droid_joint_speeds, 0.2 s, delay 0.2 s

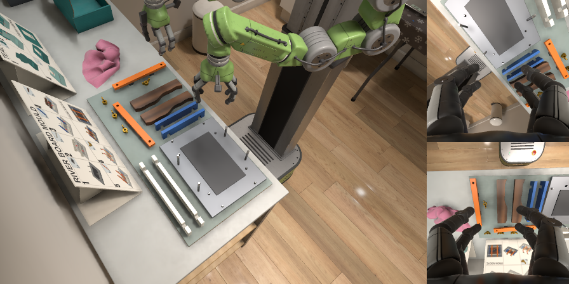R joints 9 -29 91 54 112 157 13, 452 -258 1072, -1 0 -100, 0 100 0, 73, tips 18 -49 147, 18 41 147, -18 41 147, -18 -41 147. L joints -24 -21 84 54 106 164 -88, 438 35 1073, -1 0 -100, 78 -62 -1, 73, tips 18 48 147, 18 -41 147, -18 -41 147, -18 41 147. Torso joints 832. Base. Camera 854 474 1789, -37 -37 -85, -78 62 7

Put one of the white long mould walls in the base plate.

[0.00, -0.01, -0.01, 0.02, 0.01, -0.01, 0.01, 0.67, 0.000, 0.033, 0.000, 0.000, -0.036, 0.000, 0.000, -0.036, 0.000, 0.000, 0.036, 0.000, 0.12, 0.67, -0.34, -0.50, 0.37, -0.42, 1.27, 0.67, 0.000, -0.033, 0.000, 0.000, 0.035, 0.000, 0.000, 0.035, 0.000, 0.000, -0.035, 0.000, 0.003, 0.000, 0.000, 0.00]
